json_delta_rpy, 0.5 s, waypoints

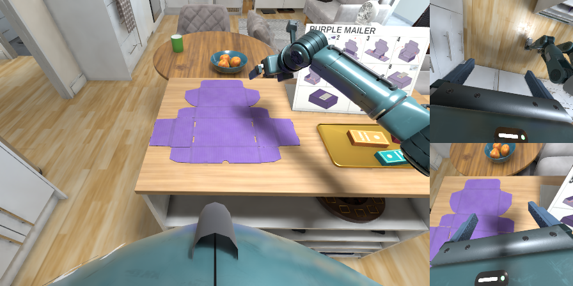R 711 -177 1031, 72 16 -67, 25 -97 4, 110. L 57 589 1123, 0 0 -100, 0 -100 0, 110. Base. Head 0 49. Camera 108 0 1366, 66 0 -75, 0 -100 0

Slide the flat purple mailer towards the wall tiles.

{"right": {"position": {"x": -38.0, "y": -39.0, "z": -44.9}, "rotation": {"roll": 4.3, "pitch": 16.3, "yaw": -12.7}}, "left": {"position": {"x": -4.0, "y": 1.0, "z": 5.0}, "rotation": {"roll": 0.9, "pitch": 2.2, "yaw": 1.4}}, "base": {"forward": 0.0, "left": 0.1, "turn_left": 0.0}, "head": {"pan": 0.1, "tilt": 0.0}}
